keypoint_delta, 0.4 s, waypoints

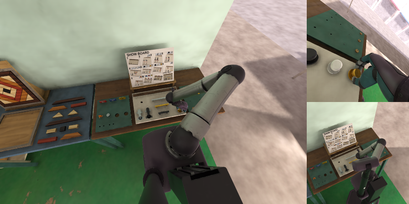R 236 824 405, 0 100 0, 100 0 3, 25, tips 15 26 124, 24 65 125, 6 67 125, -10 41 64, -22 39 58. Base. Head -12 60. Camera 1752, 0 87 50, 100 0 0

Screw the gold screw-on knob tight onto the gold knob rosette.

R501500500518499512482499487t502523493i498488496m500488495r500500496l501500497 B500500500
